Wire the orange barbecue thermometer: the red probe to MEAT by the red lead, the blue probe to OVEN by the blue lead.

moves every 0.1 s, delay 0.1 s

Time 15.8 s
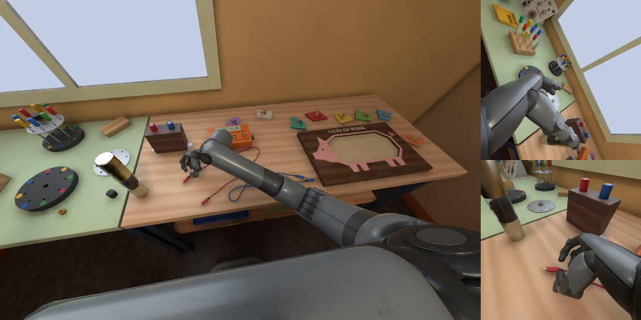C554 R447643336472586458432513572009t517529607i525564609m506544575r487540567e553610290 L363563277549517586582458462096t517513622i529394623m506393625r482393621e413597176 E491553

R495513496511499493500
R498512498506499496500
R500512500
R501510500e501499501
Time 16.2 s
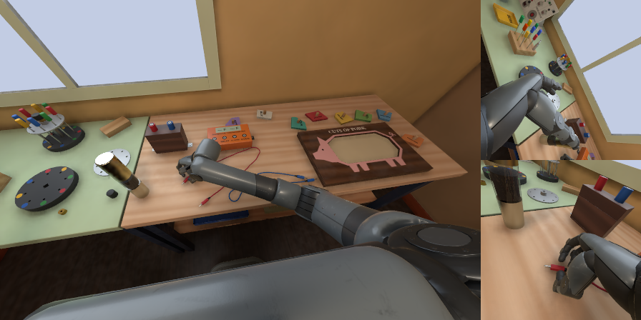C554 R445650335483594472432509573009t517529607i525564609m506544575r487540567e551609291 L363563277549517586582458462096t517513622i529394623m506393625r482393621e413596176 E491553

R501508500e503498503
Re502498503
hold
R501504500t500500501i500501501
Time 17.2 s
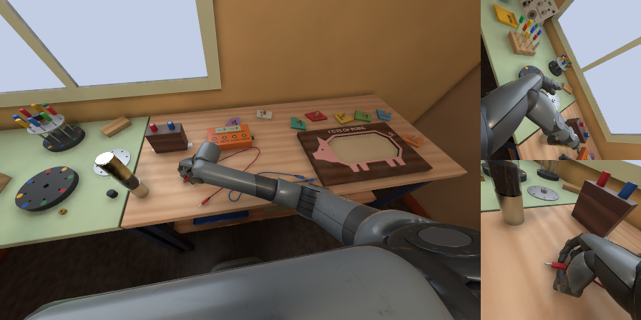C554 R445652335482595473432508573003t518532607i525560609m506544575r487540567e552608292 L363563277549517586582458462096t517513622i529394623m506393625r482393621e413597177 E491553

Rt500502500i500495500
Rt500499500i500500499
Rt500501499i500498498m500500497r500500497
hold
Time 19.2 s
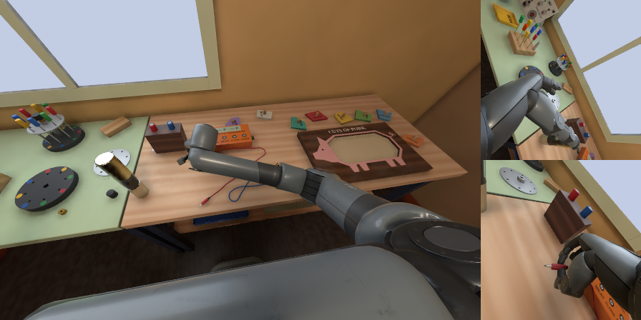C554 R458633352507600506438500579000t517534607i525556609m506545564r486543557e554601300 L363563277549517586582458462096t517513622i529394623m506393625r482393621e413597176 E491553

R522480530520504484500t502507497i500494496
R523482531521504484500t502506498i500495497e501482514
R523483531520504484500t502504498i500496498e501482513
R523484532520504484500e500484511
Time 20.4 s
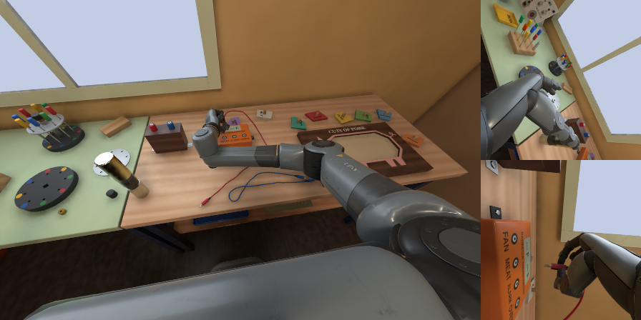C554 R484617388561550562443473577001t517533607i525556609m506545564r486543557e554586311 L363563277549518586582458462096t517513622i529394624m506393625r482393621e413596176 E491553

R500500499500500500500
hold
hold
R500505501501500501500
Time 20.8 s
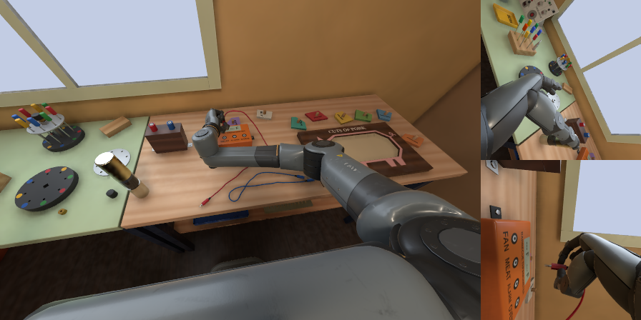C554 R484617388561549562443473577001t517533607i525556609m506545564r486543557e554586311 L363563277549518586582458462096t517513622i529394624m506393625r482393621e413596176 E491553

R501513502503500503500
R502520502503500503500
R501523501
R500521501
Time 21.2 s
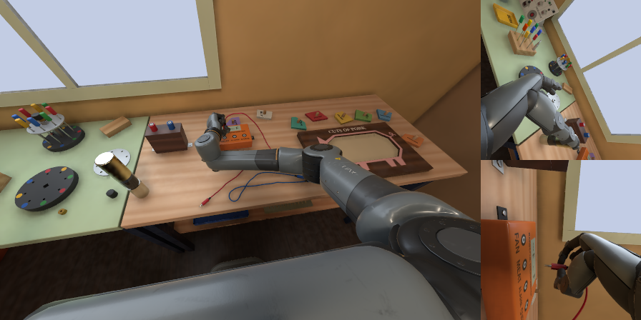C554 R485623389559549564444469577001t517533607i525556609m506545564r486543557e554588310 L363563277549517586582458462096t517513622i529394623m506393625r482393621e413596176 E491553

R501516501
R502509501
hold
hold
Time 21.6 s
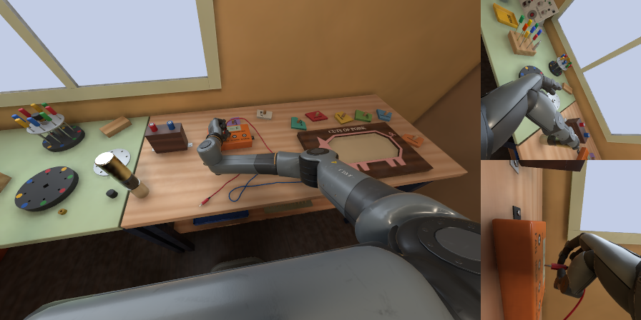C554 R485629389559549564444469576001t517533607i525556609m506545564r486543557e552590308 L363563277549518586582458462096t517513622i529394623m506393625r482393621e413596176 E491553

R500500499
hold
R500500500
R500501500500500501500
R499503500501500502500
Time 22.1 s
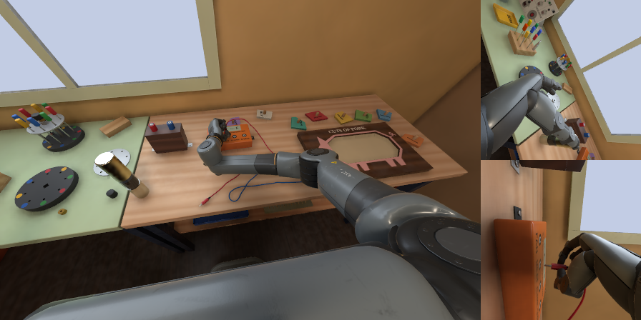C554 R485629389559549564444469576001t517533607i525556609m506545564r486543557e552590308 L363563277549517586582458462096t517513622i529394623m506393625r482393621e413596176 E491553

R499505499
R499506499
R498506498
R498505497
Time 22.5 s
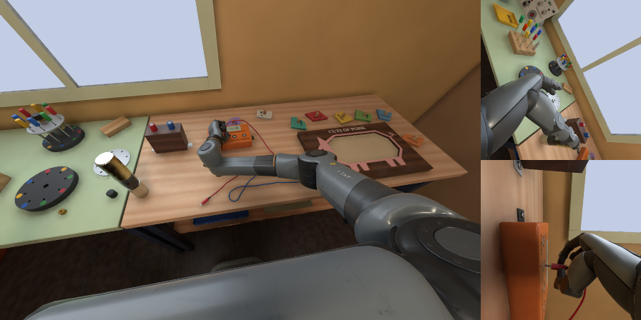C554 R485631389558550564444467576001t517533607i525556609m506545564r486543557e552591308 L363563277549517586582458462096t517513622i529394623m506393625r482393621e413596176 E491553

R498503497
R497502497
R498501497
Rt502505498i500495497
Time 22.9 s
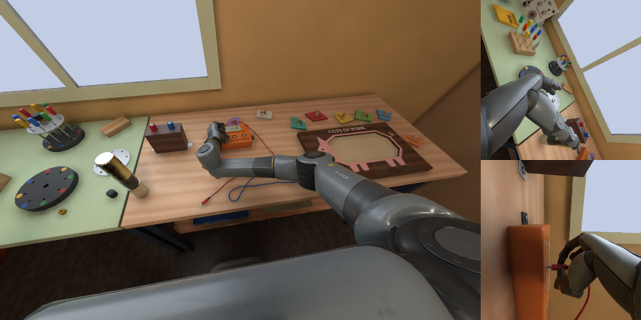C554 R483632387558550564444467576001t517533607i525556609m506545564r486543557e550592307 L363562277549517586582458462096t517513622i529394624m506393625r482393621e413596177 E491553

Rt502504499i500496498
hold
hold
R500504500498500502500t502505498e499498501
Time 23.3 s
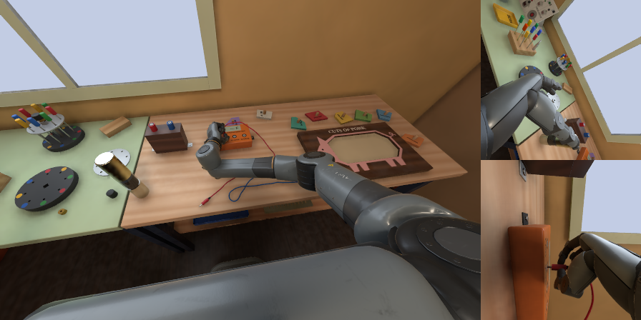C554 R483632387558550564444467576001t517533607i525556609m506545564r486543557e551592307 L363563277549517586582458462096t517513622i529394624m506393625r482393621e413596177 E491553

R500508500497500503500t502506498i500495497e500499500
R501510500497500503500t502507497i500494497e501502499
R502512500497500503500t501508497i499492496e502504498
R503513500t502510496i499491495e501504498
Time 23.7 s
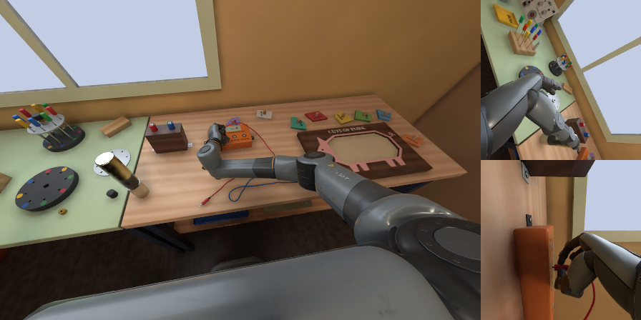C554 R483635387556554562445468577000t516534607i525556609m506545564r486543557e551592307 L363563277549517586582458462096t517513622i529394624m506393625r482393621e413597177 E491553

R504514499t503511496i499489494
Rt504512495i499488493
R503508500t504513494i499486491
Rt505514493i499484490
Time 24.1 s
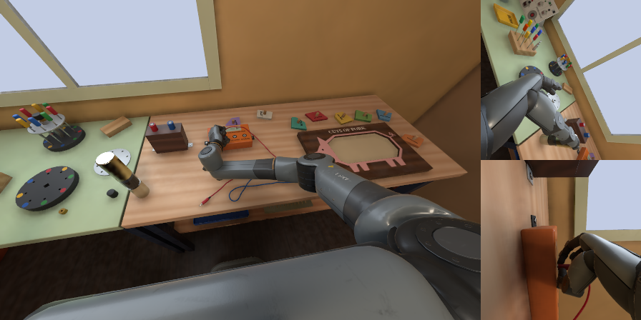C554 R484637387555555562446467577000t515535607i525557609m506545564r486543557e551593307 L363563277549517586582458462096t517513622i529394623m506393625r482393621e413597177 E491553

hold
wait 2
R501504500
R500500500t504511495i499488493m500499502r500499501
R500499500t503503498i500497497m500499507r500498506
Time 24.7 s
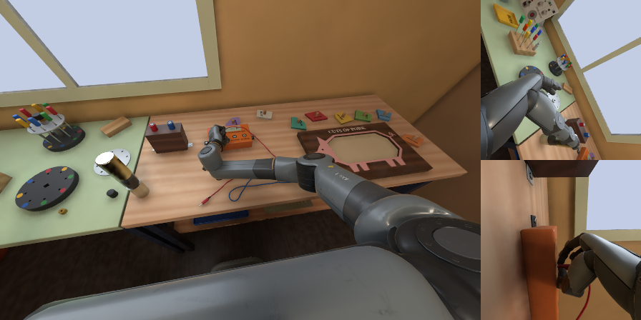C554 R483637387556555562446468578000t515535607i525556610m506545564r486543557e551593307 L363563277549517586582458462096t517513622i529394624m506393625r482393621e413597177 E491553

R500498500t502497500i500504499m500500508
R501494501t502496500i500506499m500500506r500499506
R501489502t502495501m500500506r500499507
R502485503t500497501m500500502r500500507
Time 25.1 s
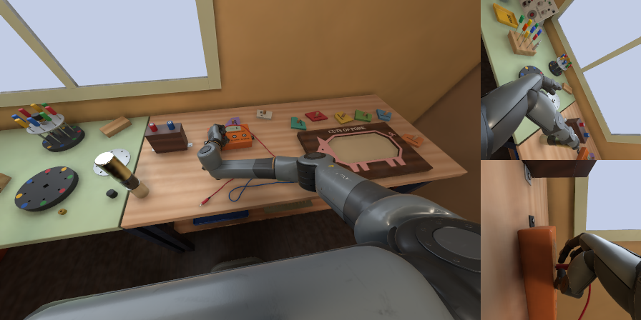C554 R483635387556555562446468578004t517532607i525561608m506544572r487541564e551593307 L363563277549517586582458462096t517513622i529394624m506393625r482393621e413596177 E491553

R502484503t500499500m500500503r500500503
R502487502r500500499
R500491501
R500496500i500499500
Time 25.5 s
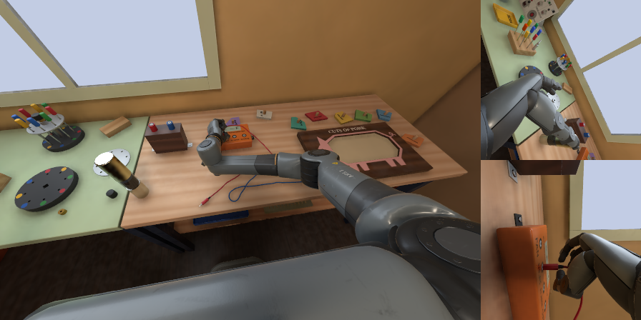C554 R484629388556555562446468578006t517530607i525562609m506544575r487540568e553591308 L363563277549518586582458462096t517513622i529394623m506393625r482393621e413596176 E491553

Rm500500499
hold
hold
Rt500504500i500496500
hold
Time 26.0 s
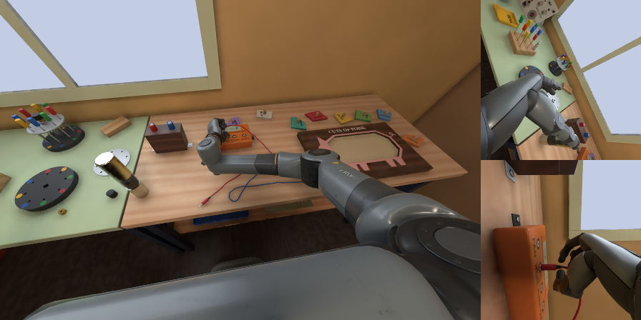C554 R484629388556555562446468578006t517531607i525561609m506544575r487540567e553591308 L363563277549518586582458462096t517513622i529394624m506393625r482393621e413596176 E491553

Rt500504500i500496500
Rt500503500i500495500
Rt500503500
Rt499500500i500495500
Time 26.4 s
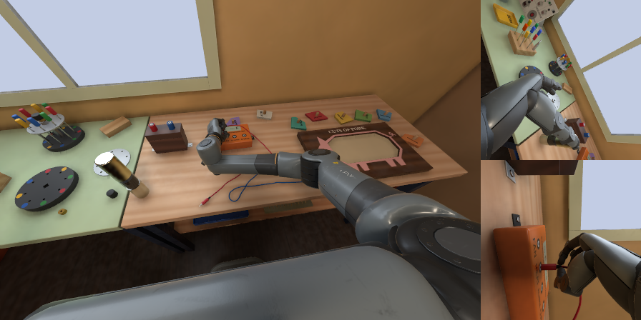C554 R484629388556555562446468578000t517535607i525555609m506544575r487540567e553591308 L363563277549517586582458462096t517513622i529394623m506393625r482393621e413596177 E491553

Rt500499500i500499500
Rt501506497i500494496m500500499r500500498
Rt502514493i499489492m500500497r500500497
Rt503517491i499485490r500500497
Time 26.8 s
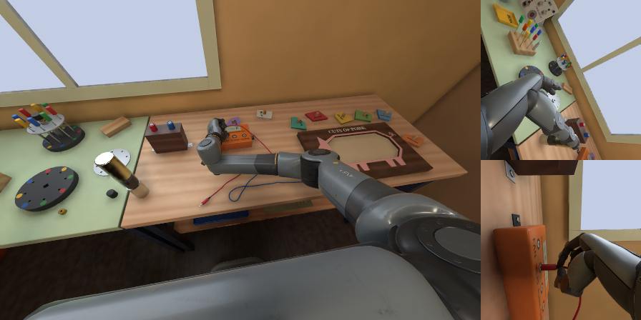C554 R484629388556555562446468578000t517536607i524553608m506544574r487540566e553591308 L363563277549517586582458462096t517513622i529394623m506393625r482393621e413596176 E491553

Ri499486491m500500497r500500497
Rm500500497r500500497
Rm500500497r500500497
Rt503515492m500500497r500500497
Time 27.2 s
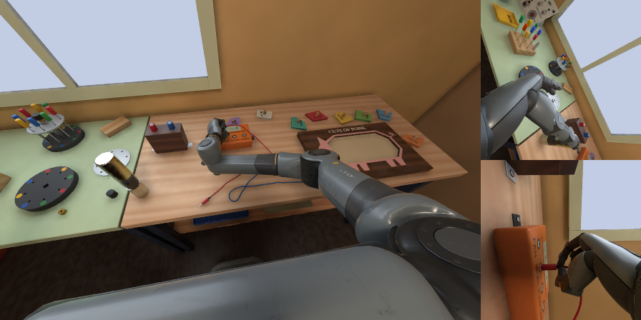C554 R484629388556555562446468578000t517537607i524552608m506544570r487540562e553591308 L363563277549517586582458462096t517513622i529394623m506393625r482393621e413596176 E491553

Rm500500497r500500497
R500501500
R500504500i499486491m500500497r500501498
R501507499
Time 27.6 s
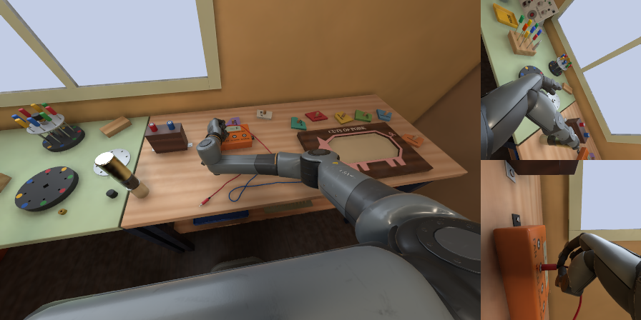C554 R484629388556555562446468578000t516538606i524552608m506544567r487540559e553591308 L363563277549517586582458462096t517513622i529394623m506393625r482393621e413596176 E491553

R502510498
R503513499m500501498r500501499
R504516499
R504518499
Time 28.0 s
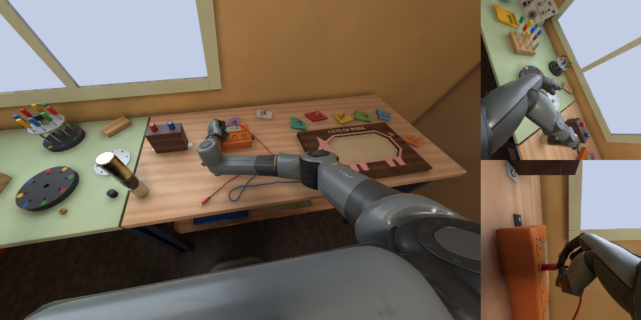C554 R484630388555555563446466577000t516538606i524553608m506545564r487542557e553591308 L363563277549517586582458462096t517513622i529394624m506393625r482393621e413597177 E491553

hold
hold
hold
R502509500e501498501
R501502500
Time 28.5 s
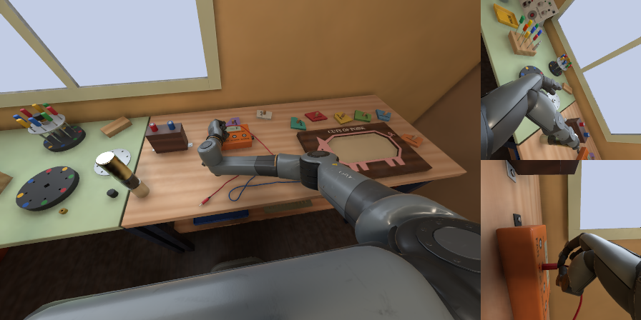C554 R484630388555555563446465577000t516539606i525554607m506545563r487542557e553592308 L363563277549517586582458462096t517513622i529394623m506393625r482393621e413597178 E491553

R500498501
R500494501
hold
R500495500
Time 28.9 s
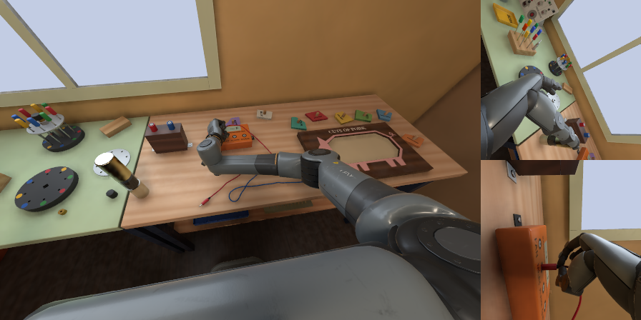C554 R484629387556556562446468578000t516538607i524552608m506545563r487542557e553590308 L363563277549518586582458462096t517513622i529394623m506393625r482393621e413597176 E491553

hold
hold
hold
hold
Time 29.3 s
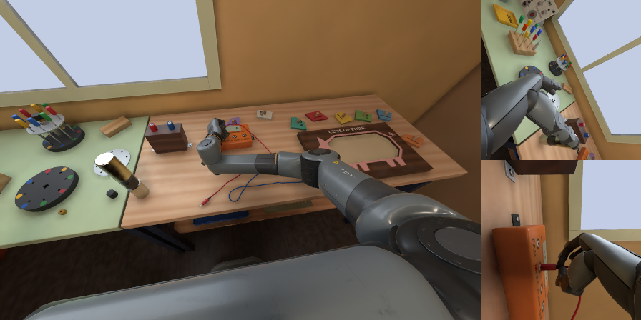C554 R484629388556555562446468578000t516538607i524552608m506545563r487542557e553590308 L363563277549518586582458462096t517513622i529394623m506393625r482393621e413596176 E491553

R500500499t503513493i499488492m500500501r500501500
R500502499t502505497i500497496m500499505r500499504
Rt502494501i501508500m500499510r500500507
Rt501490502i501511500m500500508r500500507
Rt501490502i501511501m500500506r500500506
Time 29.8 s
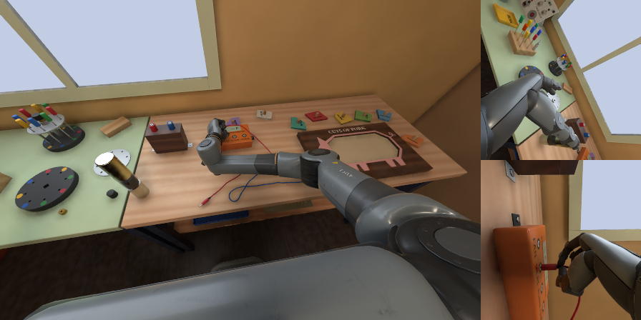C554 R484629388556555562446468577000t516537607i525554608m506544568r487541561e553591308 L363563277549517586582458462096t517513622i529394623m506393625r482393621e413597177 E491553

R500500499t500494500i500506501m500500503r500499504
R497496495t500499500i500502501
R494492490t500501499
R490488480t500501500i500499500
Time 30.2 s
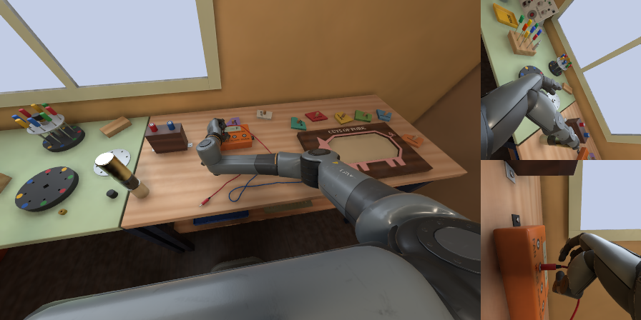C554 R483629387556555562446468578010t517528608i526565609m506544575r487541567e553591308 L363563277549518586582458462096t517513622i529394623m506393625r482393621e413597176 E491553

R489487471499500501500
R491489465495500504500e505504498
R494492464490500509500e509506497
R497494465486500513500e514509493
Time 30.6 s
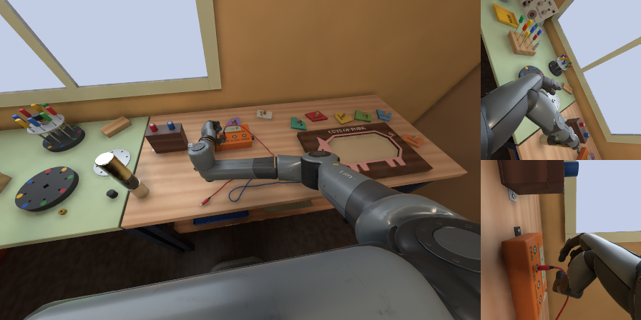C554 R479624375554559560446469578009t517529608i525564609m506544575r487541567e554592307 L363563277549517586582458462096t517513622i529394624m506393625r482393621e413597176 E491553

R499497464483499516500e517512489
R500499464481499518500e518514487
R501501465481499518500
R501503465481499518500
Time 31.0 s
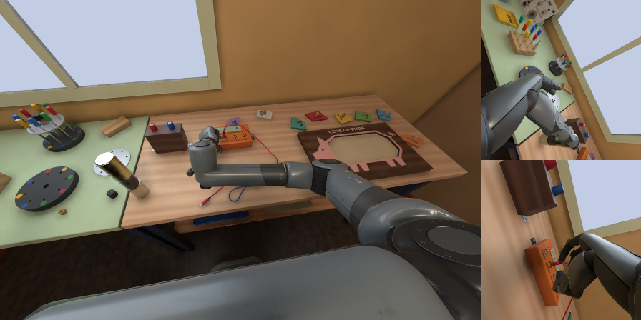C554 R477623359536582544451477584008t517529608i525564609m506544575r487541567e561597303 L363563277549517586582458462096t517513622i529394624m506393625r482393621e413597176 E491553

R502505466481500518500
R502506466481499518500
R502508466481499518500
R502510466481499517500e520514475
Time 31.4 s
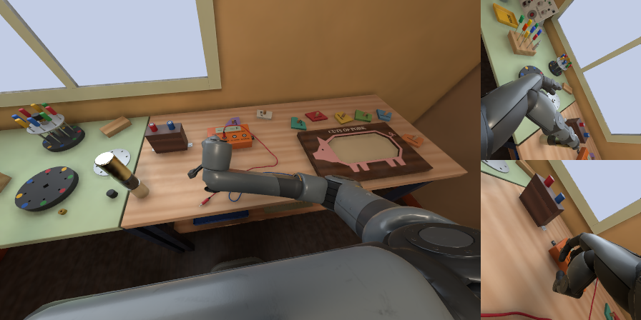C554 R477626343511598518455488588008t517529608i525564609m506544575r487541567e569604294 L363563277549517586582458462096t517513622i529394624m506393625r482393621e413596176 E491553

R503511467481499517500
R502512468481499518500
R501514468481499518500
R500517468481499518500
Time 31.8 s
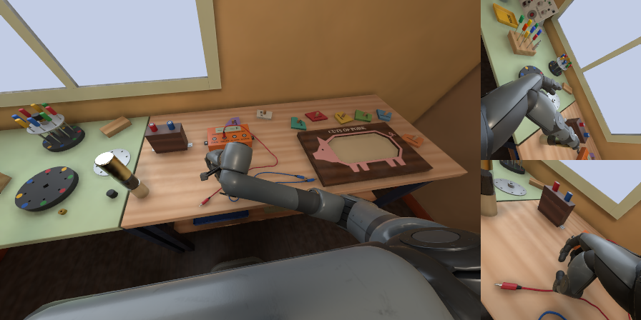C554 R477630329488599494455500589008t517529608i525564609m506544575r487541567e578610282 L363563277549517586582458462096t517513622i529394624m506393625r482393621e413596176 E491553

R499519471482499518500
R498518479485499515500
R496514488488499511500
R497508495493500506500
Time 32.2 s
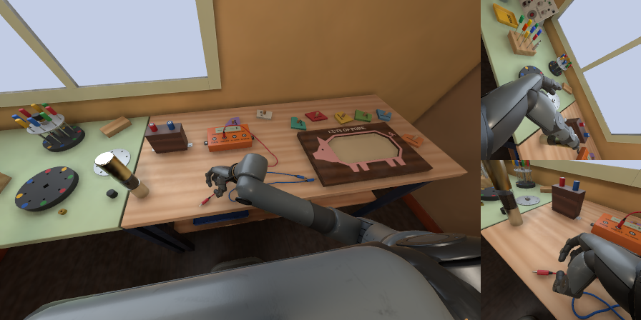C554 R475638315461585466451512586008t517529608i525564609m506544575r487541567e584614268 L363563277549517586582458462096t517513622i529394624m506393625r482393621e413597177 E491553

R499503499
R500501500500500500500
hold
R499500499501500499500
